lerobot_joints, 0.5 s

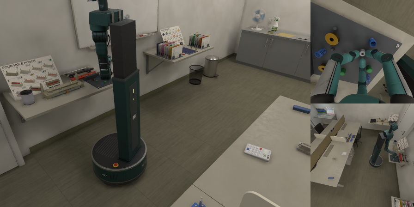R joints 60 6 100 21 -72 148, 308 -325 19, 1 -1 -100, -88 48 -1, 16, tips 0 -16 153, 15 9 153, -13 7 152. Torso joints 675. Base. Camera -908 1329 950, 32 -79 -52, -92 -39 2
{"j1.pos": 60.4, "j2.pos": 6.4, "j3.pos": 100.3, "j4.pos": 21.0, "j5.pos": -71.9, "j6.pos": 147.9, "grip.pos": 11, "thumb_x.pos": 0.0, "thumb_y.pos": -16.4, "thumb_z.pos": 153.0, "index_x.pos": 15.2, "index_y.pos": 8.8, "index_z.pos": 153.0, "middle_x.pos": -12.7, "middle_y.pos": 7.3, "middle_z.pos": 151.7, "t1.pos": 674.7, "forward.pos": 0.0, "left.pos": 0.0, "turn_left.pos": 0.0}

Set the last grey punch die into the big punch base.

{"j1.pos": 59.7, "j2.pos": 6.5, "j3.pos": 103.1, "j4.pos": 21.0, "j5.pos": -74.8, "j6.pos": 148.4, "grip.pos": 0, "thumb_x.pos": 0.0, "thumb_y.pos": -10.4, "thumb_z.pos": 150.8, "index_x.pos": 7.9, "index_y.pos": 4.6, "index_z.pos": 149.7, "middle_x.pos": -8.2, "middle_y.pos": 4.7, "middle_z.pos": 150.0, "t1.pos": 674.7, "forward.pos": 0.0, "left.pos": 0.0, "turn_left.pos": 0.0}
